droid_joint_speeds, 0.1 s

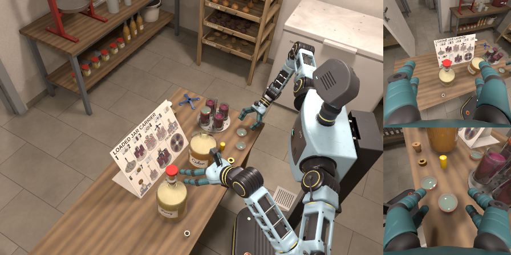R joints 17 94 -94 95 35 42 102, 261 -408 843, 54 57 -62, 72 -69 0, 76, tips 19 -46 131, 19 46 131, -19 46 131, -19 -46 131. L joints 39 81 -6 124 -77 66 -89, 470 240 1306, 63 -53 -57, -64 -77 0, 112, tips 19 66 131, 19 -66 131, -19 -66 131, -19 66 131. Torso joints 797. Base. Camera 444 841 2198, 7 -65 -76, -99 -15 4

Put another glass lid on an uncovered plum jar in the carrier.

[0.01, -0.11, 0.01, -0.06, 0.03, -0.05, -0.02, 0.32, 0.000, 0.000, 0.000, 0.000, 0.000, 0.000, 0.000, 0.000, 0.000, 0.000, 0.000, 0.000, 0.00, 0.00, 0.00, 0.00, 0.00, 0.00, 0.00, 0.00, 0.000, 0.000, 0.000, 0.000, 0.000, 0.000, 0.000, 0.000, 0.000, 0.000, 0.000, 0.000, 0.000, 0.000, 0.000, 0.00]
